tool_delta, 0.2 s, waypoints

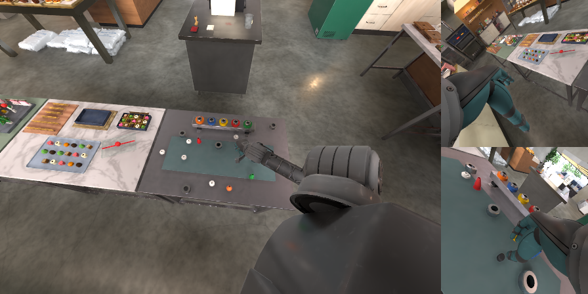R 108 761 369, 0 100 0, -27 0 96, 30, tips 15 25 125, 24 69 125, 7 70 125, -10 40 66. L -487 381 -119, 0 100 0, 86 0 -50, 96, tips 15 12 123, 21 -106 124, 4 -106 125, -13 -107 122. Base. Head -60 62. Camera 819, 0 88 47, 100 0 0

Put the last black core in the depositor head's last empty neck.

R503482522500499513501t500500500i500500500m500500500r500500500 L501500500500500500500 B500500500 E500500
